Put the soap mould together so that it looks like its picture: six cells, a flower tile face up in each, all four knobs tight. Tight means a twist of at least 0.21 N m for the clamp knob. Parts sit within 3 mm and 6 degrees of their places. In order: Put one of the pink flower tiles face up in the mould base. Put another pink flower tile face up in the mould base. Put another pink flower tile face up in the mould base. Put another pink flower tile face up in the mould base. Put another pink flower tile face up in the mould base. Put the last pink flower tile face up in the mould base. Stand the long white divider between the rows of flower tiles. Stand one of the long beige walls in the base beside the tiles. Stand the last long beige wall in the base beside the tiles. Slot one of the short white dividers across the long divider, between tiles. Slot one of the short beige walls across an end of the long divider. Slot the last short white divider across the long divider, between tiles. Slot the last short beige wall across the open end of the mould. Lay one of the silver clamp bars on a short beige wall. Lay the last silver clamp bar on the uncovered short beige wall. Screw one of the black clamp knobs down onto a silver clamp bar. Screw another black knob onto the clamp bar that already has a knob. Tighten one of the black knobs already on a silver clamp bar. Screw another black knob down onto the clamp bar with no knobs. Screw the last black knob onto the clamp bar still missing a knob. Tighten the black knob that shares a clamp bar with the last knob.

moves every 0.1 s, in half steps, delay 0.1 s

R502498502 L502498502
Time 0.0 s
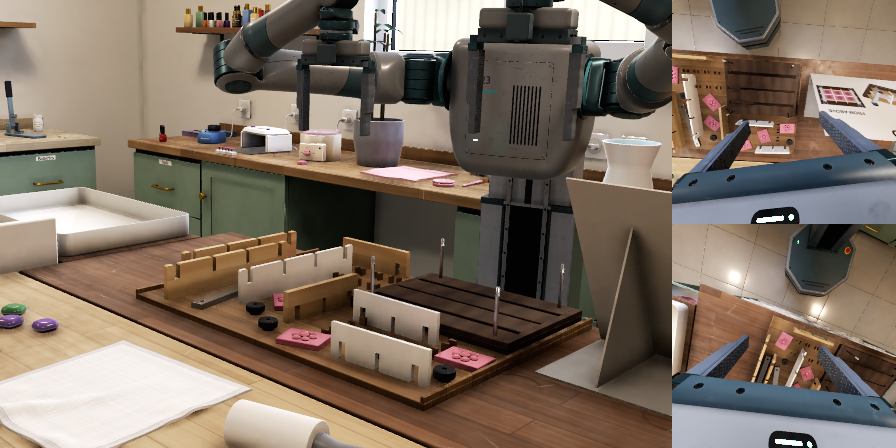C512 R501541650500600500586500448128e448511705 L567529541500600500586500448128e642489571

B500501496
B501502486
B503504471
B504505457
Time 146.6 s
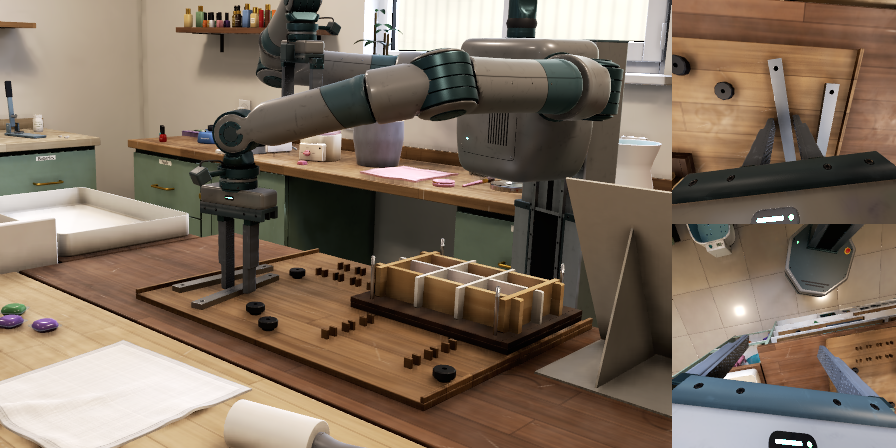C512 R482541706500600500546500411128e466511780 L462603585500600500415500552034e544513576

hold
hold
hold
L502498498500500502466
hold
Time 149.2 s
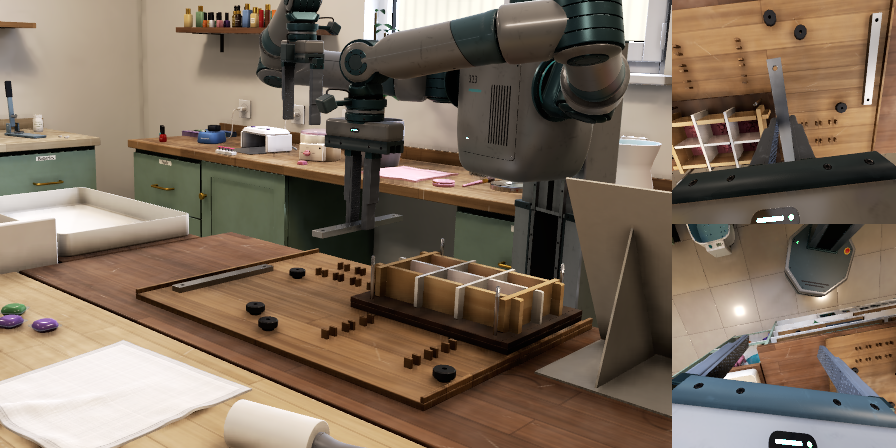C512 R482541706500600500546500411128e466511780 L519573581499600499425500566021e596490547

L615516497e596520474
L582516498e567520482
L553514499500502498500e539514490
L533512499500502498500e524512493
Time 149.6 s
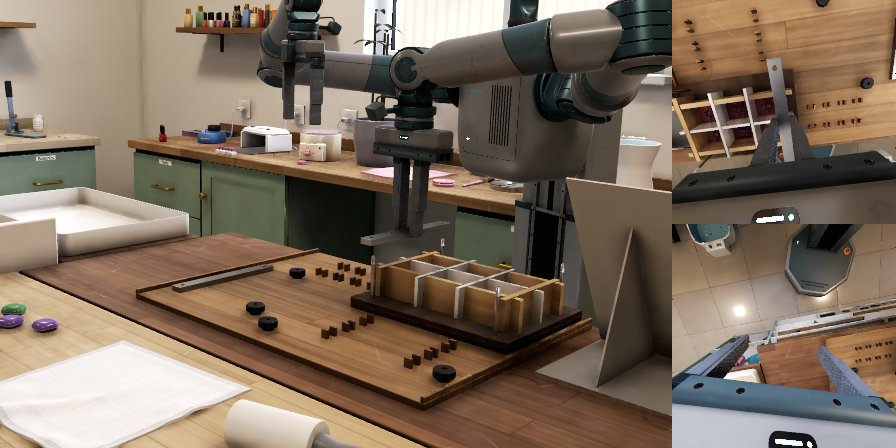C512 R483541706500600500546500411128e466511780 L534576580499600500427500568021e610493543

L520510500e511508496
L514510501e504504499
L508506502e498504500
L504504501e498502500
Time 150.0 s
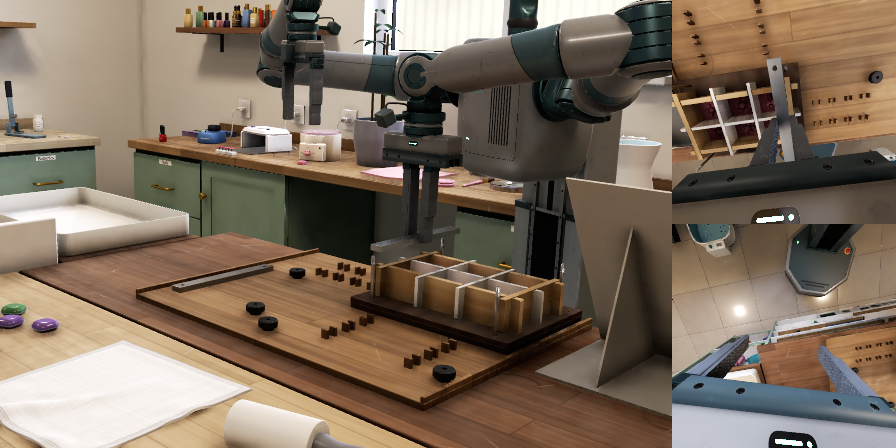C512 R482541706500600500546500411128e466511780 L537578579500600500427500568021e612494543

hold
L502500502
hold
hold
hold
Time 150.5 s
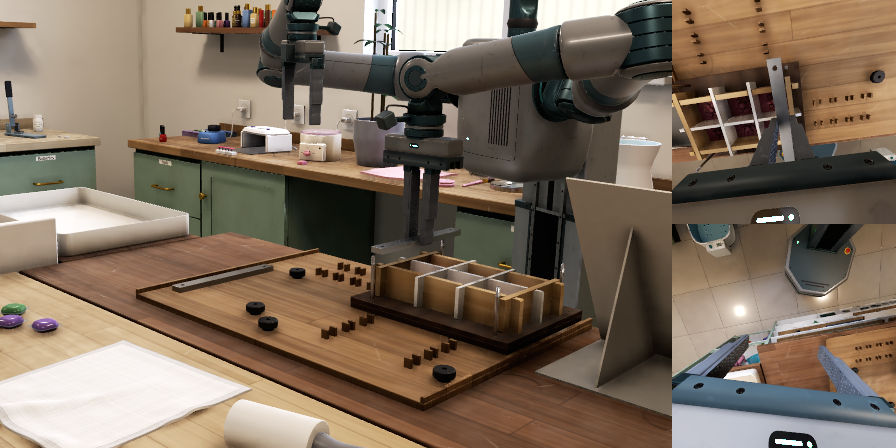C512 R482541706500600500546500411128e466511780 L537578580500600500427500568021e612494543

hold
hold
hold
L500498502
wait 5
L494498511
L486500517
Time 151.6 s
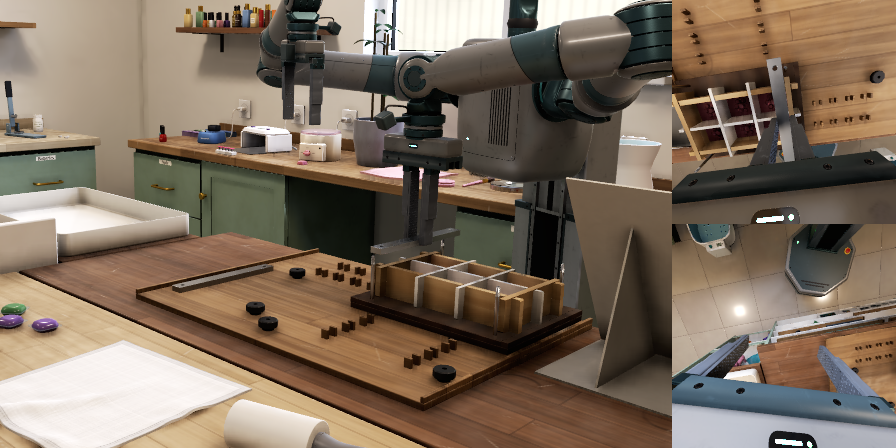C512 R482541706500600500546500411128e466511780 L536578580500600500427500568021e611494543

L483502521
L484506517
L492508510
L497512505
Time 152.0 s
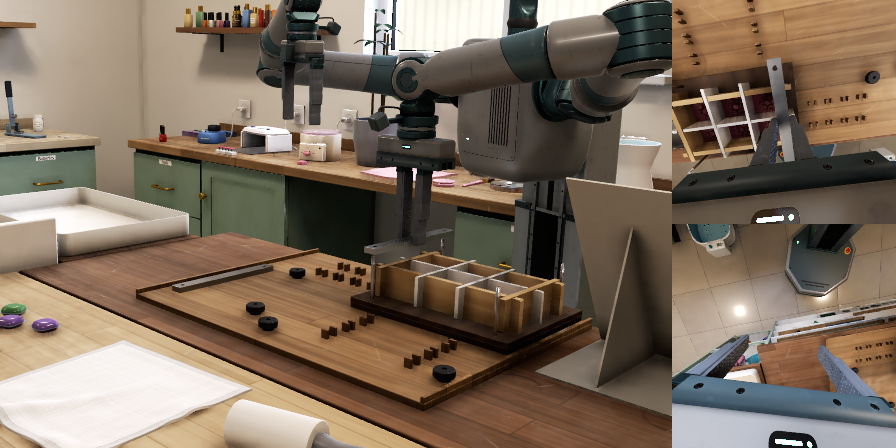C512 R482541706500600500546500411128e466511780 L534580582500600500427500569021e607494543

L502516502
L502520502
L502522502
L502520502
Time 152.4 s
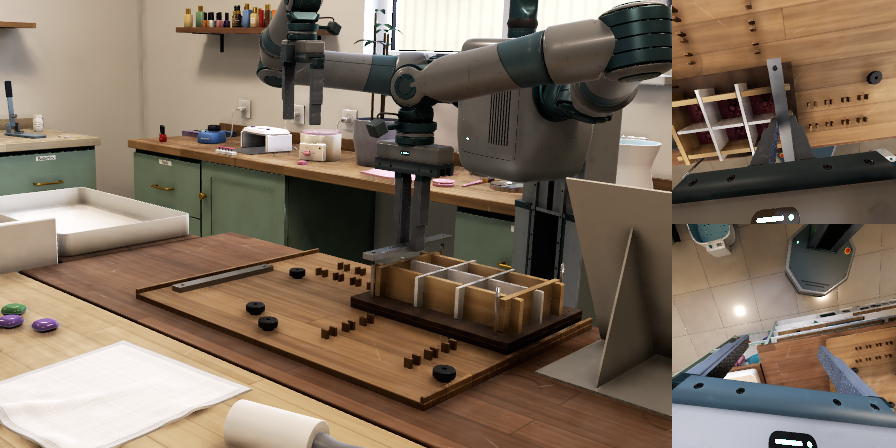C512 R482541706500600500546500411128e466511780 L534583583500600500427500568021e606495543

L502518500
L502516500
hold
L502508500500500502500
